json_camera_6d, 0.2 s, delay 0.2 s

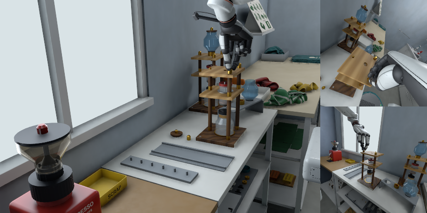R 287 -169 1242, 4 95 32, 60 -28 75, 0, tips 22 59 175, 34 73 177, 10 80 178, -14 57 88, -30 57 79. Base. Camera 593, -5 -95 -31
{"arm": {"position": [0.287, -0.169, 1.242], "rotation": [-0.801, -0.161, 0.577, 0.597, -0.282, 0.751], "gripper": 0.000, "thumb": [0.022, 0.059, 0.175], "index": [0.034, 0.073, 0.177], "middle": [0.010, 0.080, 0.178], "ring": [-0.014, 0.057, 0.088], "little": [-0.030, 0.057, 0.079]}, "base": [0.000, 0.000, 0.000]}

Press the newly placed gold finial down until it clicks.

{"arm": {"position": [0.288, -0.153, 1.246], "rotation": [-0.801, -0.154, 0.579, 0.597, -0.278, 0.752], "gripper": 0.000, "thumb": [0.024, 0.086, 0.164], "index": [0.030, 0.061, 0.172], "middle": [0.008, 0.064, 0.170], "ring": [-0.014, 0.058, 0.083], "little": [-0.030, 0.058, 0.075]}, "base": [0.000, 0.000, 0.000]}
